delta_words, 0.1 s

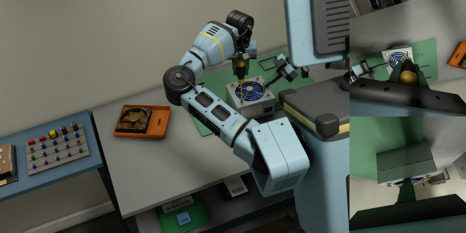R 233 1122 1232, -78 59 -20, 24 0 -97, 0. L 120 967 1142, 1 100 1, -99 1 13, 31. Base. Camera 1235, -9 71 69, 99 13 0

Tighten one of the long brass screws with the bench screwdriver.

R down 8 tipright 1 L down 2 away 1 tipaway 0 close 31 B500500500
